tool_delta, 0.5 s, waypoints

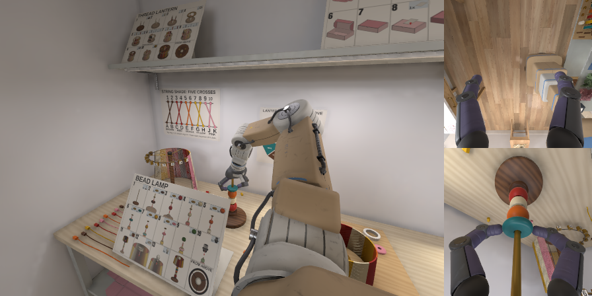R 46 437 693, -13 93 34, -94 0 -35, 46, tips 0 -32 131, 0 30 131. L -517 297 -282, 0 100 0, 36 0 93, 126, tips 0 75 146, 0 -74 147. Base. Head -69 19. Camera 593, 0 33 95, 100 0 0

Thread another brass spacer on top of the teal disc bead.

R500500500500500501513t500494506i500508507 L500500500500500500500 B501500500 E500501
